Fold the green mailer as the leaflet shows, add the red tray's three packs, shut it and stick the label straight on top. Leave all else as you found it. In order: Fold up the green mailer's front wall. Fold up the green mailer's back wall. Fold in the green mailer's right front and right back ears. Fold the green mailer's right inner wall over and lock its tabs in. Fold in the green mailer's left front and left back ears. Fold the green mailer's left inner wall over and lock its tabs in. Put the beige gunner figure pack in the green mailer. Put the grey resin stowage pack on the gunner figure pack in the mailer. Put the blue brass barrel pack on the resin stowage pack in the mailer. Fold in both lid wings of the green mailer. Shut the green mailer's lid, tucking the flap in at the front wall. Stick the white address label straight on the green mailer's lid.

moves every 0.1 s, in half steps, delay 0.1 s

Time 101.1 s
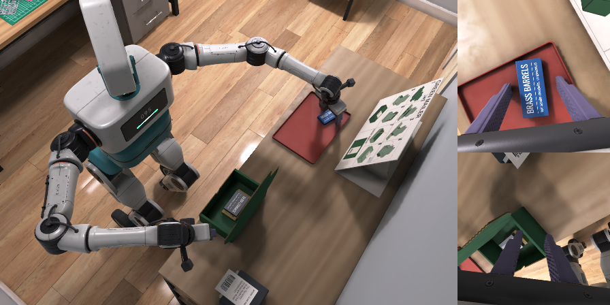C562 R492807340532590529406533498040e396753323 L616837477526595518557500417080e535774504

hold
L500500500500500500497
hold
L500500500500500500497
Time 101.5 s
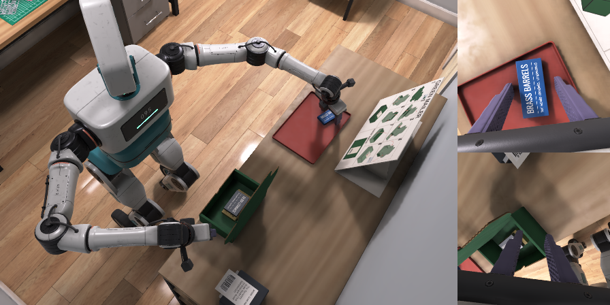C562 R492807340532590529406534498040e396753323 L616837477526595518557500418074e535774504

hold
L500500500500500500497
hold
L500500500500500500497
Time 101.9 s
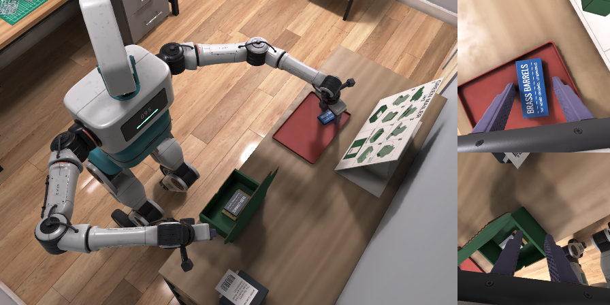C562 R492807340532590529406534498040e396753323 L616837477526595518557500418068e535774504

hold
L500500500500500500497
hold
L500500500500500500497
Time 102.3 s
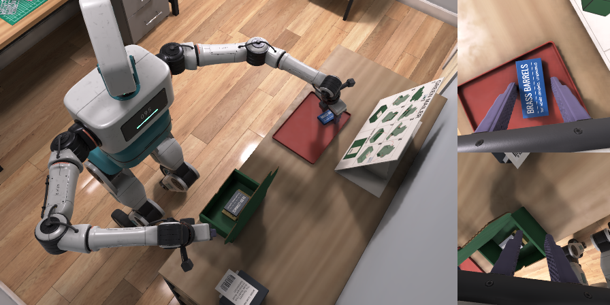C562 R492807340532590529406534498040e396753323 L616837477526595518557500418062e535774504

hold
L500500500500500500497
hold
L500500500500500500497
